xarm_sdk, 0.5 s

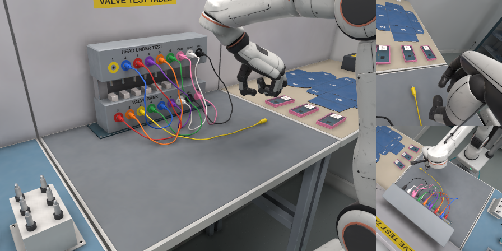R 559 -172 973, 16 -16 -97, -58 -81 3, 9, tips 24 45 155, 25 89 156, 9 61 105, -14 57 94, -30 55 84. Base. Camera -83 460 1312, 77 -45 -45, -50 -87 1
arm.set_servo_cartesian([558.6, -172.0, 972.8, 178.0, -12.8, -35.3])
arm.set_gripper_position(58)
arm.move_thumb(24.1, 44.7, 154.7)
arm.move_index(25.1, 89.2, 156.4)
arm.move_middle(9.1, 61.3, 104.9)
arm.move_ring(-13.9, 56.8, 94.2)
arm.move_little(-30.2, 55.3, 84.4)
base.move(0.0, 0.0, 0.0)

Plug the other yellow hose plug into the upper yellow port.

arm.set_servo_cartesian([570.9, -210.4, 895.0, 179.5, -28.6, -60.4])
arm.move_thumb(24.3, 44.6, 154.6)
arm.move_index(24.7, 89.2, 156.5)
arm.move_middle(9.0, 61.4, 104.8)
arm.move_ring(-13.9, 57.2, 93.8)
arm.move_little(-29.9, 55.3, 84.3)
base.move(0.1, 0.0, 0.0)
